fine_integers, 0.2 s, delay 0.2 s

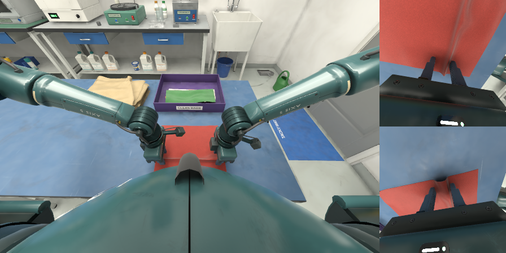R 315 -108 14, 0 5 -100, -100 -1 0, 36. L 316 103 14, 0 -6 -100, -100 0 0, 36. Base. Head 0 52. Camera 104 0 466, 62 0 -78, 0 -100 0
31484,-10789,1396,-22094,21858,504,3585,31649,10284,1405,21908,-21934,712,3601,0,0,0,-13,8995

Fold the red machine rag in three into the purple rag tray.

31488,-10792,1294,-22092,21856,491,3581,31709,10364,1098,21925,-21965,646,3301,-19,0,0,-38,8994
